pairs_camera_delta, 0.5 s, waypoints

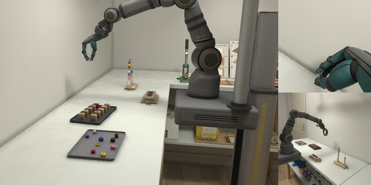R -222 -155 1324, -3 97 22, -95 -10 31, 6, tips 12 29 105, 20 47 106, 6 48 105. Base. Camera 1174, 3 -97 -23

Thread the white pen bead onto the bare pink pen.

position x=+69 y=-43 z=+194 rotation rx=+0.4 ry=+5.5 rz=+1.3 grip=-6 thumb thumb_x=+1 thumb_y=+4 thumb_z=-1 index index_x=-1 index_y=-3 index_z=-1 middle middle_x=+0 middle_y=-1 middle_z=+0 | base forward=+0 left=+0 turn_left=+0.0
